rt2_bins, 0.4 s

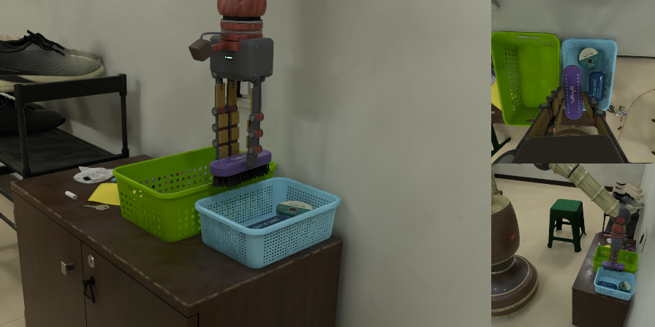R 817 16 149, 1 0 -100, 8 -100 0, 40. Camera 230 -636 413, 64 70 -31, 74 -67 3

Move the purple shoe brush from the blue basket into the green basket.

0 129 190 134 128 128 128 187
